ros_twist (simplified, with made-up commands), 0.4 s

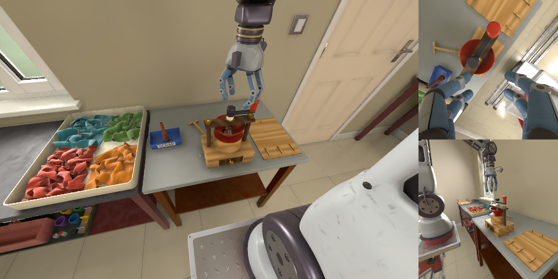R 680 -1 344, 0 0 -100, -81 -58 0, 59, tips 18 -38 147, 18 37 147, -18 38 147, -18 -38 147. Camera 304 174 583, 67 -14 -73, -21 -98 0

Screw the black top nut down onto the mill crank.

twist: {linear: {x: -0.090, y: 0.000, z: 0.028}, angular: {x: 0.00, y: 0.00, z: 0.82}}
gripper: {position: 0.060}
thumb: {thumb_x: 0.000, thumb_y: 0.000, thumb_z: 0.000}
index: {index_x: 0.000, index_y: 0.000, index_z: 0.000}
middle: {middle_x: 0.000, middle_y: 0.000, middle_z: 0.000}
ring: {ring_x: 0.000, ring_y: 0.000, ring_z: 0.000}
